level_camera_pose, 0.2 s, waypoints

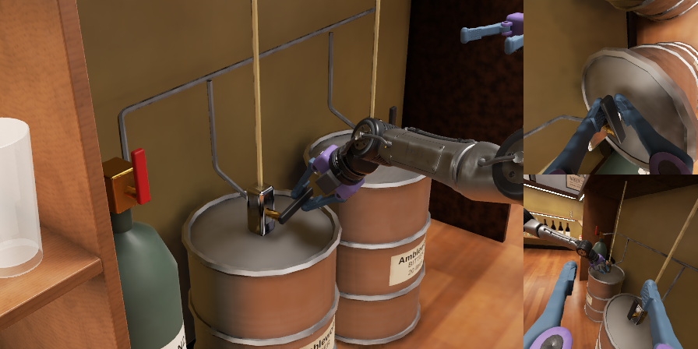R 426 363 1234, -88 7 -46, -46 6 89, 100. L 62 596 1046, -55 72 43, 63 69 -35, 13. Camera 1078, -1 46 89, 100 3 0
R607591558412507454454506589100 L516649512445572543563569465013

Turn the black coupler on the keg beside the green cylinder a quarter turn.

L515645511445571544569568476010
